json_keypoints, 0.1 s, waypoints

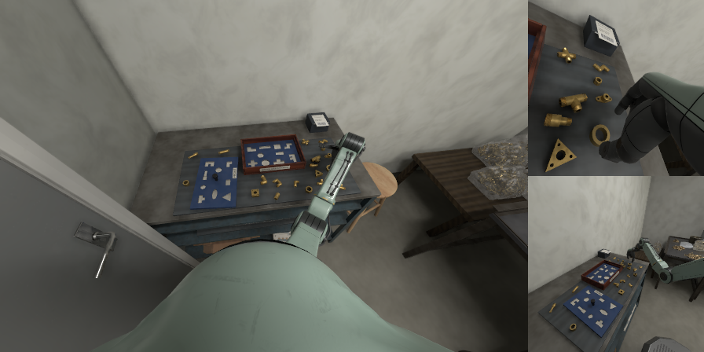R 695 -371 881, 2 -1 -100, 89 -45 2, 37, tips 20 17 149, 19 94 150, 8 53 90, -13 48 80. Base. Camera 105 -2 1544, 60 -2 -80, -3 -100 0
{"arm": {"points": [692.0, -369.9, 1001.1, 669.2, -357.7, 880.5, 720.2, -383.7, 881.8], "thumb": [19.6, 17.2, 148.9], "index": [19.4, 94.5, 149.9], "middle": [8.0, 52.8, 89.8], "ring": [-13.4, 48.4, 79.8]}, "base": [0.0, 0.0, 0.000]}

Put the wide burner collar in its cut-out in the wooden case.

{"arm": {"points": [691.7, -370.1, 994.4, 669.3, -358.2, 873.7, 720.4, -384.2, 875.2], "thumb": [19.7, 17.3, 148.9], "index": [19.4, 94.7, 149.9], "middle": [8.0, 52.8, 89.9], "ring": [-13.4, 48.4, 80.6]}}
